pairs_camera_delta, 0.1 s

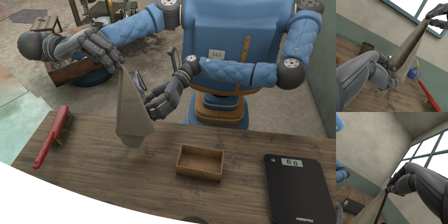R -121 -117 571, 81 56 16, 48 -48 -74, 0, tips 16 42 124, 24 52 125, 6 50 126, -13 48 121. L -70 -19 753, -88 47 8, -23 -56 80, 21, tips 17 -28 124, 25 -65 125, 6 -66 125, -14 -66 121. Camera 1478, -4 -70 -71

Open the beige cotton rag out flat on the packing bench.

R: position x=+0 y=+0 z=-1 rotation rx=-0.5 ry=+1.4 rz=-1.4 thumb thumb_x=+3 thumb_y=+22 thumb_z=-9 index index_x=-1 index_y=-14 index_z=-6 middle middle_x=+0 middle_y=-8 middle_z=-4 ring ring_x=+0 ring_y=+0 ring_z=+0 | L: position x=+4 y=-3 z=+1 rotation rx=+0.0 ry=+0.1 rz=+0.0 grip=+1 thumb thumb_x=+0 thumb_y=+0 thumb_z=+0 middle middle_x=+0 middle_y=+0 middle_z=-1 ring ring_x=+0 ring_y=+0 ring_z=+0
